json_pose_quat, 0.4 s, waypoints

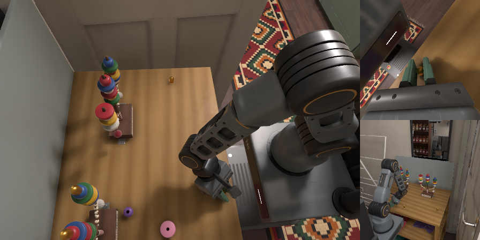R 294 105 23, -50 50 -70, 71 70 -1, 17. Base. Camera 478 187 716, -9 -43 -90, -99 9 6
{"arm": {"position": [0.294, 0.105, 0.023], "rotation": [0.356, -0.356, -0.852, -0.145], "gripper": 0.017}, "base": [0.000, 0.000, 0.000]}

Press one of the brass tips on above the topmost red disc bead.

{"arm": {"position": [0.299, 0.102, 0.041], "rotation": [0.353, -0.371, -0.846, -0.151], "gripper": 0.000}}
